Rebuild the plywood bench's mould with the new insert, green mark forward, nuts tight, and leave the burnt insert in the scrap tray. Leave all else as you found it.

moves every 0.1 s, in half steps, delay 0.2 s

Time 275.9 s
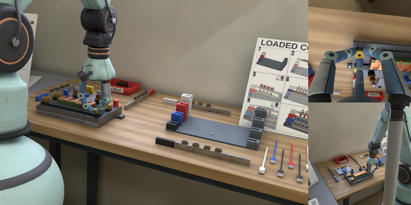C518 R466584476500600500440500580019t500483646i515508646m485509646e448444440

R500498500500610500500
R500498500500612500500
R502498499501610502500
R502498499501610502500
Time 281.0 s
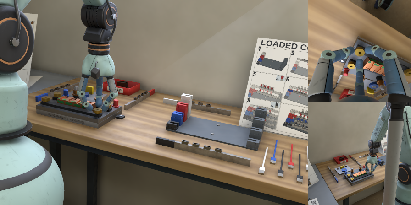C518 R466582476500600500406500534030t500477646i520511647m480512646e447443438

R500510500499430498500
hold
hold
hold
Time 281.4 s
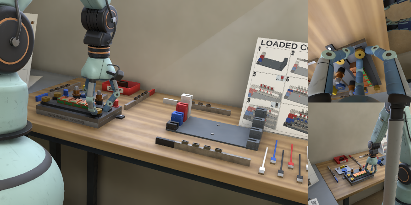C518 R466584476500600500404500472029t500477646i520511647m480511646e448444440

R500500500500500500500
Rt500504500i496498500m504499500
R498500501500502500500
R498502501500504500500t500504500i496497500m504498500
R500502500500508500500t500504500i495497500m504498500
R500500500500518500500t500499500i499500500m504497500
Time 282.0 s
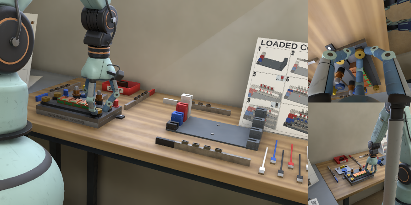C518 R466584476500600500404500473024t500480646i517510647m483510646e448444440

R500500500500544500500t500505498i492496496m506496497
R500502500501574502500t500511495i484492491m513491492
R500500500501596502500t500512495
R500500500500608500500t500512494i484492491m513492492
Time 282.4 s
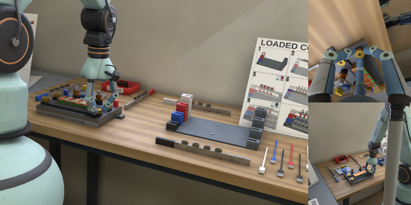C518 R466584476501600500400500490021t500481647i516509647m485510647e448444440

R500500500500612500500t500513494i483491490m515491491
R500500500501614502500t500514493i481489489m517489489
R500498500501614502500t500515492i480489488m518489488
R500498500500612500500
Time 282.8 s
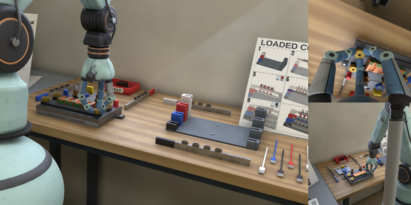C518 R466584476501600500422500563019t500483646i515508646m485509646e448444440

R500500500500614500500m518489489
R500498500501614502500
R500498500501614502500
R500498500501616502500
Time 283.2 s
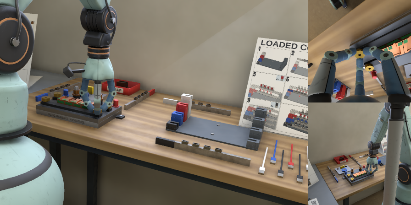C518 R466584476501600500497500600019t500483646i515508646m485509646e448444440

R500498500500612500500
R500498500500614500500
R500498500501614502500
R500498500501614502500
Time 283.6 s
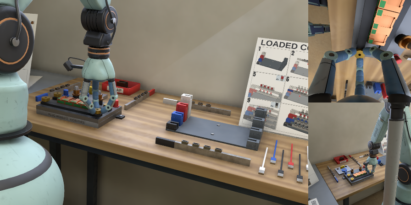C518 R466584476500600500574500567019t500483646i515508646m486509646e448444440

R500498500500614500500
R500498500500608500500t500510495i485494492m511491493
R500498500500568500500m510489493
Ri483498493m509485493
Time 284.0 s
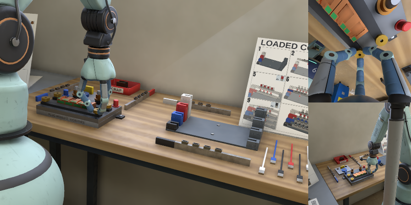C518 R466584476500600500599500489019t500483646i516507646m487511646e448444440

R500498500500504500500t500511495i481498492m510484492
Rt500513494i479498490m512483490
R500496500t500510496i483497493m512490493
R497484499500490500500t500504499i495498498m504497498
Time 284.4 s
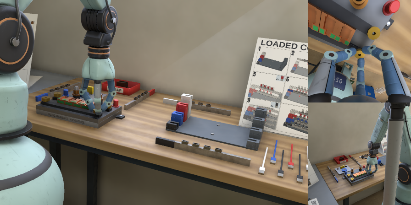C518 R466584476500600500592500460019t500483646i517505646m486511646e448444440

R492472503500478500500t500499500i502499500m500502500
R469474512502450499500t500496500i504499500m497503500
R444488522500420500500t500493501i507503501m494504501
R428496530500404500500i504505501m495501501
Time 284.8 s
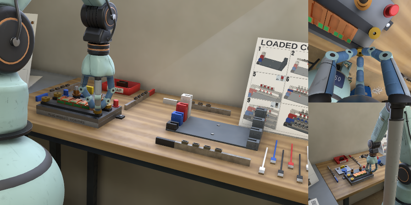C518 R466581477500600500595500468014t500485645i513506645m488509645e446443438

R420498536500398500500m496500501
R416500536500396500500t500499500i501503500
R415500535498394501500
R416500534498396501500i500501500
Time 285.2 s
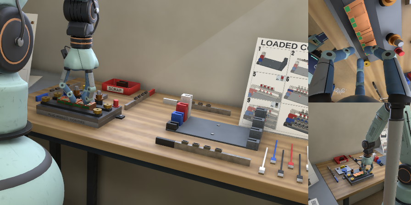C518 R451579483501600500594499534028t500478646i520510646m482512646e440442438

R417502535501396502500
R424504531501402502500
R438510526499412503500
R463520516499440503500
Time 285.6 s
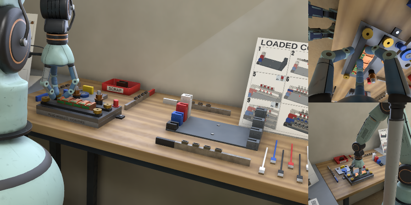C518 R433579490501600500540499592029t500478646i520511646m481512646e434443443

R487526506501466502500
R498518501
R500506500500496500500
hold
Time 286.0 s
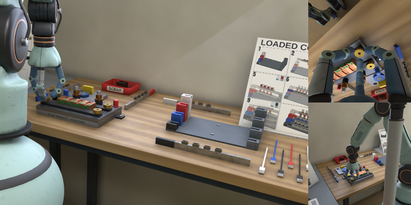C518 R424583494500600500494500600029t500478646i520511647m481512646e430446448

hold
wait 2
R500502500
hold
hold
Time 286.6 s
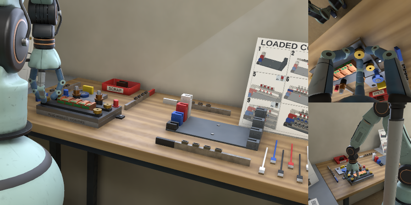C518 R424584494500600500492500600029t500478646i520511646m481512646e430447449

hold
R501500497500502500500t500504500i496498500m503497500
R501500497500504500500
R500500500500508500500t500504500i496498500m504497500
R500500500500518500500t500504500i496498500m504498500
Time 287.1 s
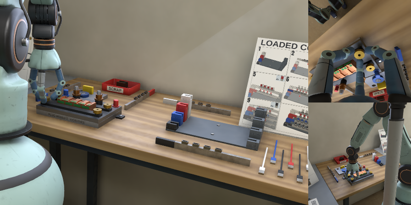C518 R424584494500600500492500600028t500478646i519511647m481511646e430447449

R500500500500546500500t500499500i499500500m501500500
R500500500500574500500t500505498i492496496m508495496
R500500500501594502500t500511494i485492491m514490491
R500500500501602502500t500515492i480490488m518487488
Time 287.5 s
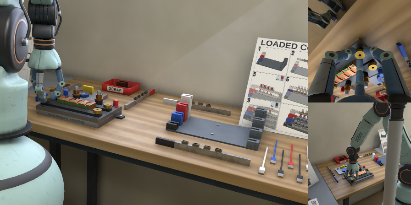C518 R424584494500600500510500599022t500482647i517509647m484510647e430447449

R500500500498604501500i480490488m519487488
R500500500498608501500t500514493m518488489
R500498500500608500500
R500498500500606500500i481490489
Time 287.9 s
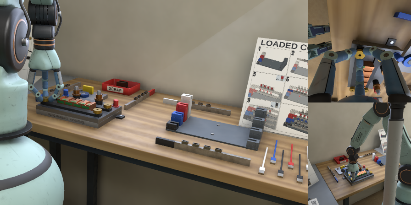C518 R424584494500600500575500567019t500483645i515508646m485509646e430447449

R500498500500606500500
R500498500501608502500
R499498498501606502500
R499498498500608500500
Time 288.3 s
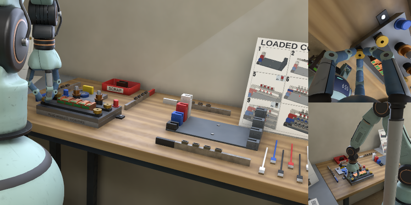C518 R424584494500600500600500492019t500483645i515508646m485509646e430447449

R500498500500606500500
R500498500500598500500
R499498498500562500500
R499498498500522500500
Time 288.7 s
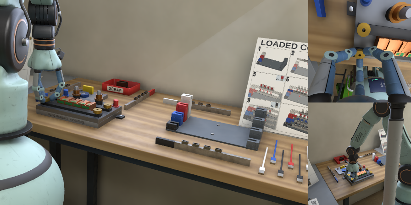C518 R424584494500600500564500423019t500483645i515508646m485509646e430447449

hold
hold
R500494500500496500500t500507497i490495495m509493495
R500490500500484500500t500501500i499500500m501500500
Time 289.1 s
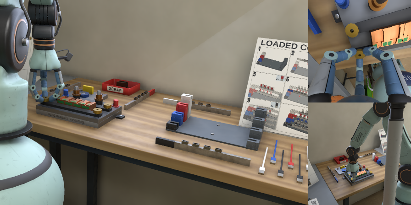C518 R424584494500600500540500408019t500483646i515508646m485509646e430447449

R499486498500446500500t500498500i502501500m498501500
R499484498500406500500t500497499i503501499m498502499
R500490500500386500500
R501498502500380500500t500498500i502501500m498501500
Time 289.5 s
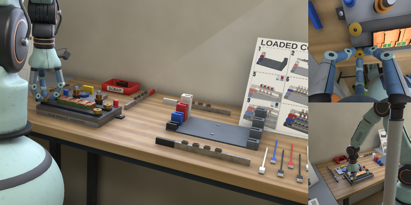C518 R424583494500600500556500417022t500482646i517509647m484509646e430446448

R500500500500380500500t500498501i502502501m498501501
R500500500500382500500m498501501
R500500500502384499500
R500502500502382499500
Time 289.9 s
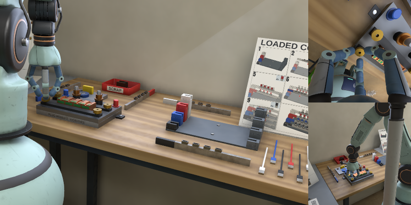C518 R424582494500600500600500490027t500479646i519510646m482511646e430446447

R500500500500382500500t500499500
R500500500499384498500
R500500500502382499500
R500500500502382499500
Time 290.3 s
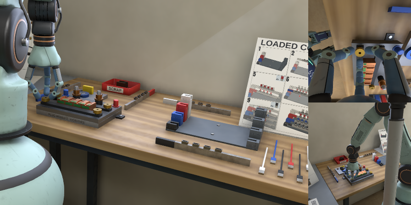C518 R424582494500600500570500571029t500478646i520511646m481511646e430446447

R502500499500382500500
R500500500499382498500
R500500500502382499500
R500500500502382499500
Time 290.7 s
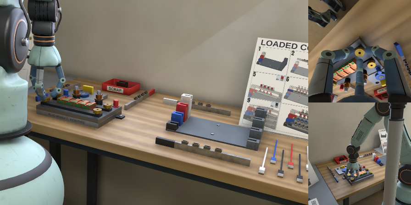C518 R424582494500600500490500599030t500477646i520511646m481512646e430446447

R500500500499382498500
R498500501499384498500
R500500500500384500500
R500500500502384499500
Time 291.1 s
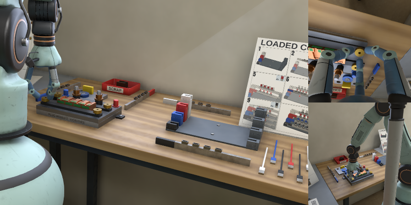C518 R424582494500600500416500554030t500477646i520511646m481512646e430446447

R500500500502382499500
R500500500500384500500
R500504500500380500500
R500506500502382499500
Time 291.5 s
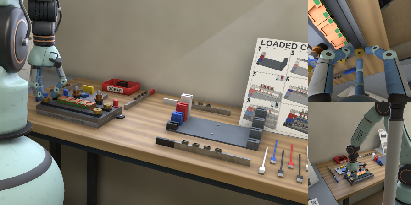C518 R424582494500600500405500470030t500477646i520511646m481512646e430446447

R500510500502382499500
R500514500502390499500
R500510500500432500500
R500502500500476500500
